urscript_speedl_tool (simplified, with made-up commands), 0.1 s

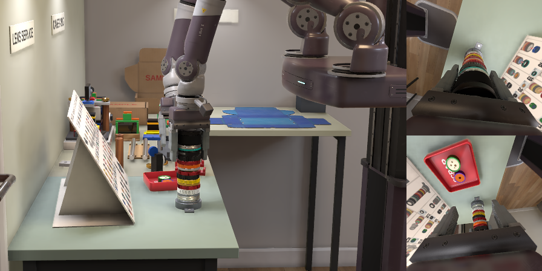R -59 408 1832, 9 87 -48, 98 0 17, 77. L -30 407 1666, -1 100 0, -95 -1 -30, 69. Base. Camera 542, 0 21 98, 100 -2 0

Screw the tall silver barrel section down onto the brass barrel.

right: speedl(in_tool([0.000, 0.000, 0.000, 0.00, 0.00, 0.00]), a=5)
right: rq_move(45)
left: speedl(in_tool([0.000, 0.001, 0.004, 0.00, -0.01, -2.06]), a=5)
left: rq_move(67)
set_base([0.000, 0.000, 0.00])
